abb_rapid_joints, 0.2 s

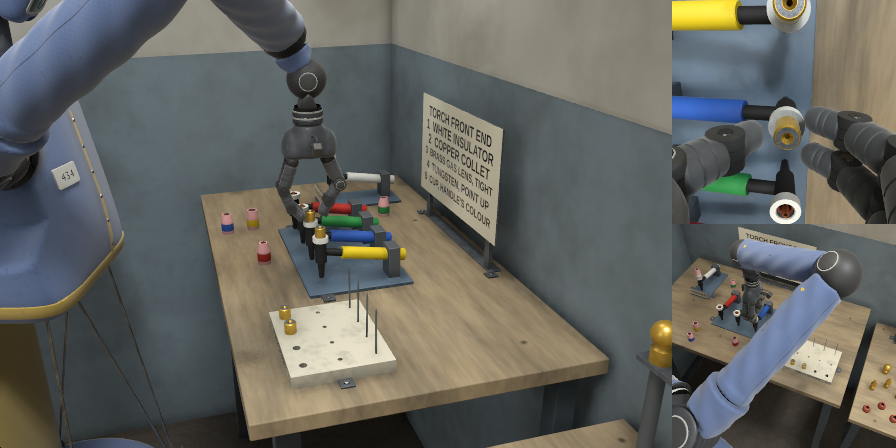R joints 128 16 -113 117 -63 27 -4, 612 44 138, 0 0 -100, -97 -25 0, 28, tips 0 -26 177, 15 24 178, -15 24 178. Torso joints 537. Base. Camera 731 -1221 611, -5 93 -37, 100 4 -2
MoveAbsJ [127.6,15.7,-113.3,117.1,-62.9,26.7,-3.9], vmax, fine, tool0;
g_MoveTo 28.3;
Set_thumb [0.0,-26.3,176.6];
Set_index [15.2,24.4,178.1];
Set_middle [-15.2,24.5,178.4];
Set_torso [537.4];
Set_base [0.0,0.0,0.0];

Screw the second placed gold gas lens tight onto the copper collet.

MoveAbsJ [129.1,14.9,-115.2,117.2,-60.5,27.2,-27.8], vmax, fine, tool0;
g_MoveTo 27.9;
Set_index [15.2,24.6,178.0];
Set_middle [-15.2,24.3,178.4];
